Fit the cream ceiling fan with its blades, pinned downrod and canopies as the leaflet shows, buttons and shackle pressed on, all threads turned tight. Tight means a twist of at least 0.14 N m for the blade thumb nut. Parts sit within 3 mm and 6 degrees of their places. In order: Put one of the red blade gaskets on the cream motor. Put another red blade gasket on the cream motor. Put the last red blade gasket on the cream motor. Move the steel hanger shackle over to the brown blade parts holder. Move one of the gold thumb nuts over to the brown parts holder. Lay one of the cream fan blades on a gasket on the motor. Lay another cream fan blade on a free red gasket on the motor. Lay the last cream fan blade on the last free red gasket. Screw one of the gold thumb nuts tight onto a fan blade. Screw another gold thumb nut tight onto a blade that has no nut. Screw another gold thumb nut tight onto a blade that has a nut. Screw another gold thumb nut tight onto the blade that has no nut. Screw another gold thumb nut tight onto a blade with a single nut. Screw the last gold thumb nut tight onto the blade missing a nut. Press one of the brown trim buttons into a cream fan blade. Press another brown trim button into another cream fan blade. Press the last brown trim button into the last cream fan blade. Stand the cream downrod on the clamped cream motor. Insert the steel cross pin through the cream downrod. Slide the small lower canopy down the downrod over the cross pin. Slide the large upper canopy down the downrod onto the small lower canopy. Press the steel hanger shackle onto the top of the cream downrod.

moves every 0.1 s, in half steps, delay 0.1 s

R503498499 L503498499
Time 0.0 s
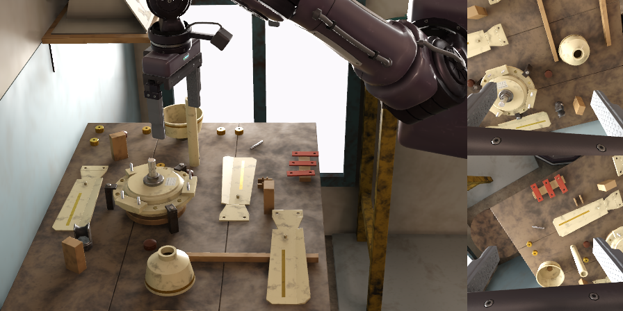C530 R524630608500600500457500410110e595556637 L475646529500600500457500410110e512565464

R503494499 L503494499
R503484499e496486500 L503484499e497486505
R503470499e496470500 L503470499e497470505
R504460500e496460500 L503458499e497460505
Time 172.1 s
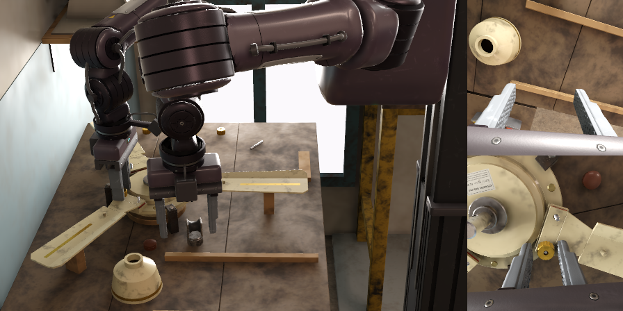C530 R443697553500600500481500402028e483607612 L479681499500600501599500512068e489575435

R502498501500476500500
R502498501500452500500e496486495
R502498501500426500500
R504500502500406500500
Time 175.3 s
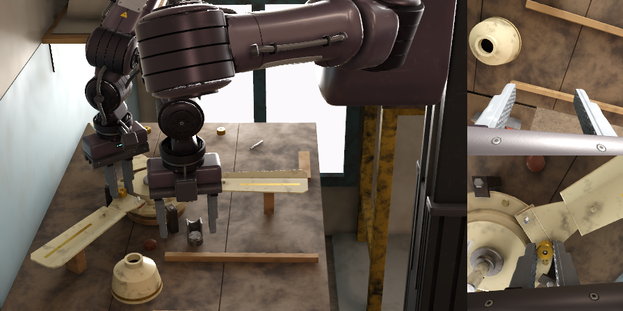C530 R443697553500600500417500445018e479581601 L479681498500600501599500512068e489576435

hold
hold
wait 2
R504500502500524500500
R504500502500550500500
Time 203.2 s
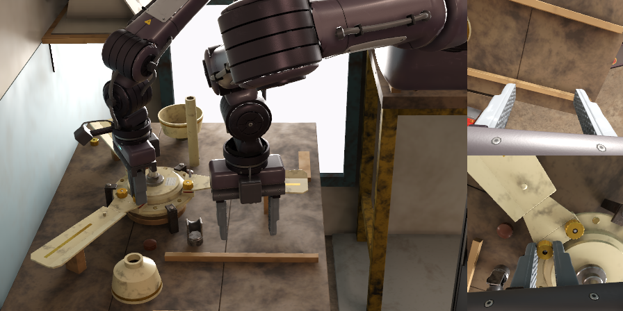C530 R452696548500600500467500595017e503591590 L503681496500600501599500512068e511572434

R503498504500604500500
R502498505500604500500
R502498505500604500500
R502498505500604500500
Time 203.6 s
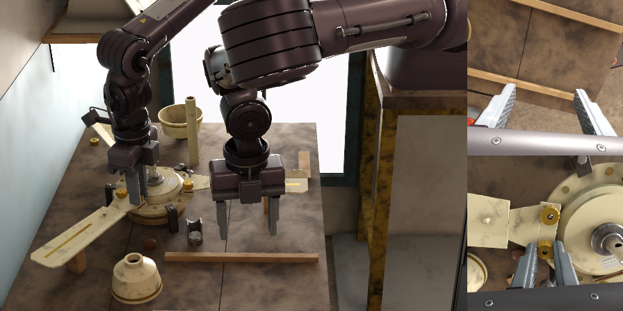C530 R452696548500600500545500589017e504596592 L503681496500600501599500512068e511572434

R503498506500604500500
R503498506500604500500
R503496506501604498500
R503496506501604498500
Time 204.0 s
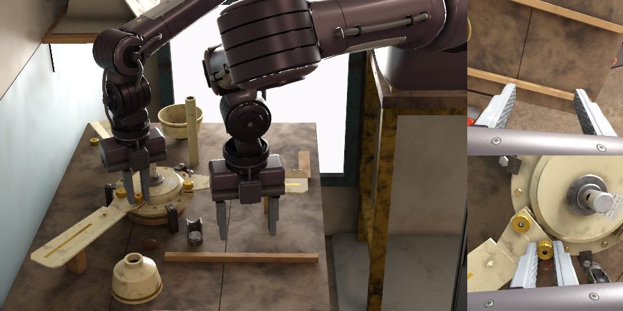C530 R452696547500600500592500539017e505602593 L502681496500600501599500512068e511572434

R505496507500604500500
R505496507502604501500e504510493
R505496507501604498500e502508488
R505496507501604498500e505512487
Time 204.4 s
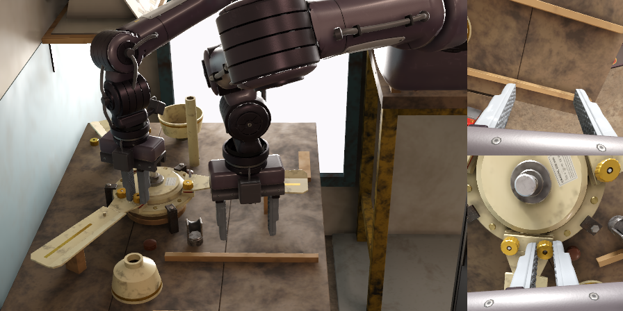C530 R452696547500600500588500452017e506605593 L502681496500600501599500512068e511572434

R505496507503604499500e507512488
R505496507502604501500e505512491
R506496506500604500500e504510493
R506496506501600498511
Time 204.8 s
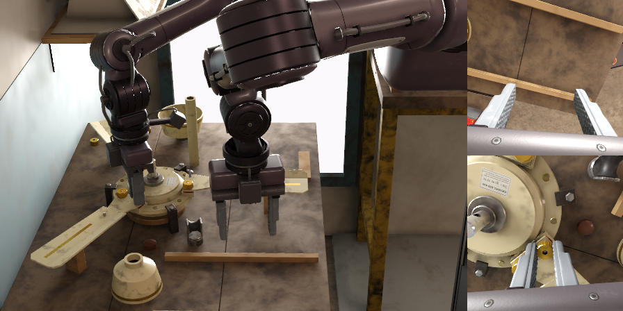C530 R451696548500600500526500403017e508609593 L502681496500600501599500512068e511572434

R506496506501584498500
R506496506500562500500
R506496506500532500500
R507496504500510500500
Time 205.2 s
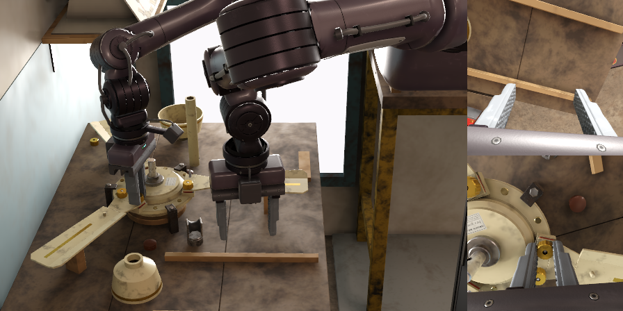C530 R451696548500600500472500404017e509611593 L503681496500600501599500512068e511572434

hold
hold
hold
R502498501
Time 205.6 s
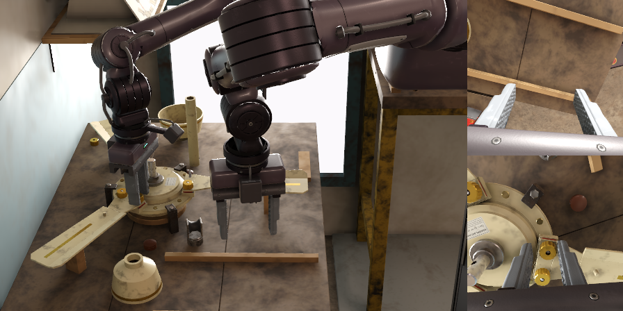C530 R452696548500600500468500405028e509611593 L503681496500600501599500512068e511573434

R504498502
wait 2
R504500502
R503502499500496500500
R503500499500476500500
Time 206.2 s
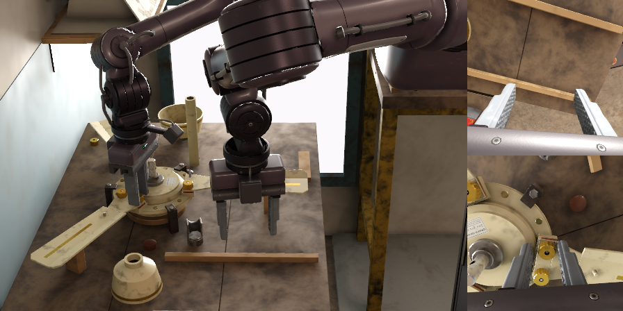C530 R452696548500600500468500405028e509611593 L503681496500600501599500512068e511573434

R502498501500452500500
R504498502500426500500
R504498502500408500500
R504496502500402500500
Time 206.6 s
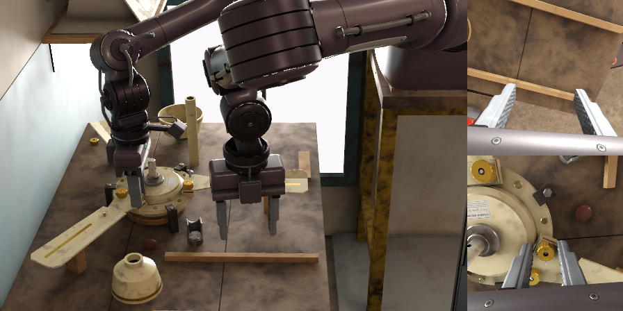C530 R452697548500600500503500400028e508610592 L503681496500600501599500512068e511573434

R504496502500400500500
R504498502500398500500
R504498502500398500500
R504498502498400499500
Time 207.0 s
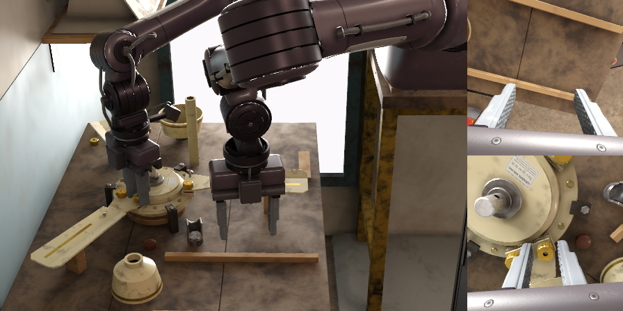C530 R452697548500600501572500431028e507607592 L503681496500600501599500512068e511573434

R504498502498400499500
R504498502499398502500e491476495
R504498502499398502500
R504498505500400500500
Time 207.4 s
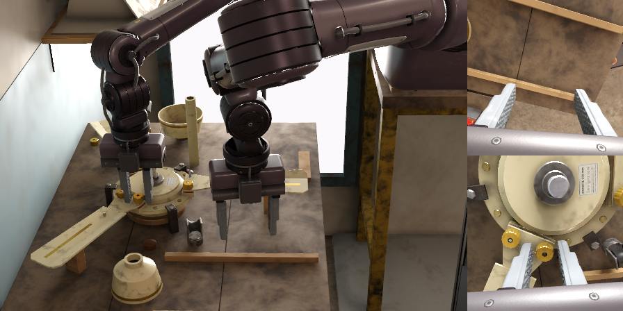C530 R452697548500600500600500501028e506603592 L503681496500600501599500512068e511572434

R504498502500400500500
R502496501500398500500
R504498502500398500500
R504498502500400500500
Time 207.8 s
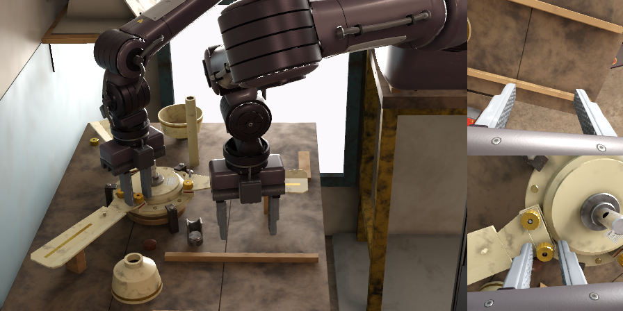C530 R452697548500600500570500571028e504599591 L503681496500600501599500512068e511572434

R504498502500400500500
R504498502497400501500
R505498503498398499500
R503498504500400500500
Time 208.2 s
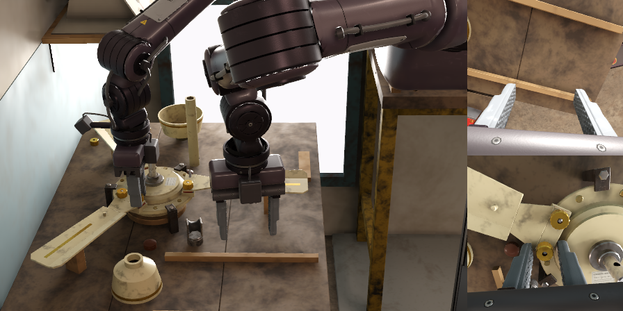C530 R452697548500600500500500600028e503594591 L503681496500600501599500512068e511572434

R503498499499400502500
R504498502499400502500
R503498504500398500500
R504498502500398500500e501496489
